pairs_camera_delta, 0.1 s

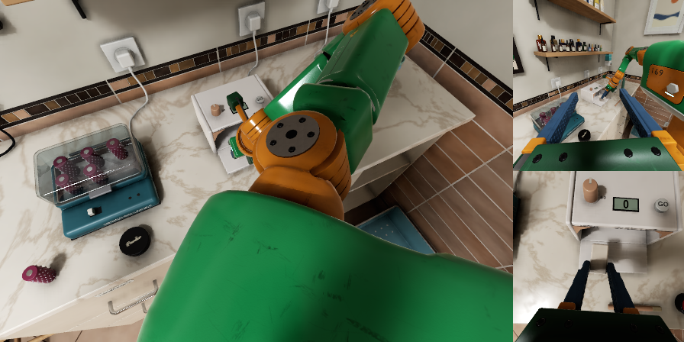R -34 -49 624, -19 7 98, 92 -35 20, 33. L -307 157 194, 48 -73 48, 87 35 -34, 80. Camera 1398, 0 -48 -88

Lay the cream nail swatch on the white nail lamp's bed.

R: position x=+11 y=-5 z=+4 rotation rx=-0.1 ry=-0.3 rz=-0.5 grip=-9 | L: position x=+0 y=+0 z=+0 rotation rx=+0.0 ry=-0.1 rz=+0.0
